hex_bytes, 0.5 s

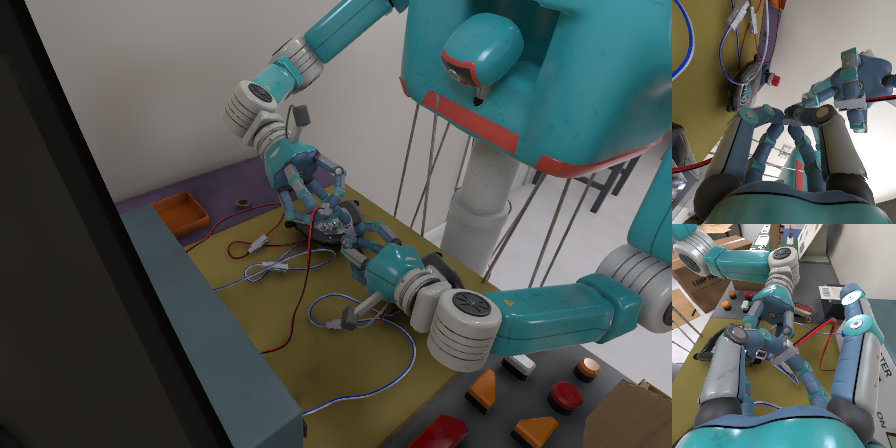R 2 332 437, 61 39 -69, -72 63 -28, 9, tips 0 -10 109, 76 0 121, 0 12 111, -81 0 120. L 43 392 443, -52 15 84, -80 -44 -41, 11, tips 0 15 123, 10 0 120, 0 -9 120, -15 0 123. Base. Camera 1403, 2 63 78, 100 -3 0

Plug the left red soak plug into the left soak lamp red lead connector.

81280080582C81D7F1FFF8008008008008008008008008008008008007EC80280B7C57F37DBFFF80080D80680D8008068007F38067F4800807800800800
